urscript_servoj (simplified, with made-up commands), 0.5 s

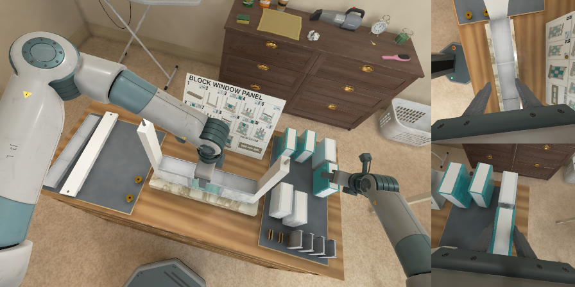R joints 89 27 -111 55 -82 45 8, 886 -261 119, 43 15 -89, 34 -94 0, 50. L joints 108 32 -116 111 -81 70 4, 563 145 203, 0 0 -100, 94 34 0, 67. Torso joints 795. Base. Camera 339 32 878, 45 20 -87, 56 -82 10
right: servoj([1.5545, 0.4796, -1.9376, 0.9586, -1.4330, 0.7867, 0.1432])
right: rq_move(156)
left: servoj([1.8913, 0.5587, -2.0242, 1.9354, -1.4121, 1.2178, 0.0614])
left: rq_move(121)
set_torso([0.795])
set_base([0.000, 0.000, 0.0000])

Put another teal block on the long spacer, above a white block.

right: servoj([1.7393, 0.5514, -1.9158, 1.1214, -1.4098, 0.9377, 0.1721])
right: rq_move(177)
left: servoj([1.9876, 0.7457, -2.0587, 2.3165, -1.4766, 1.2244, 0.2168])
set_base([0.000, 0.000, -0.0004])
